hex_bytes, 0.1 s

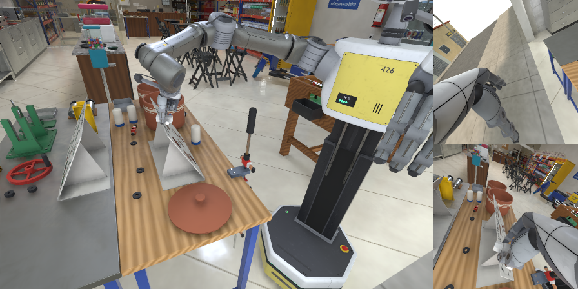R -184 363 732, -24 97 1, 7 0 100, 10, tips 15 30 134, 17 65 135, 7 49 67, -11 47 60. L 274 160 272, 0 100 0, 70 0 71, 104, tips 9 10 133, 25 -112 135, 7 -113 135, -11 -113 131. Base. Camera 1481, 2 54 84, 100 -4 0

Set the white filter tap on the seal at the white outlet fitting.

7FD7F67FF800800800FFF8008008008008008008008008008008008007F77F98058008008000008008008008008008008008008008008008006917627FF
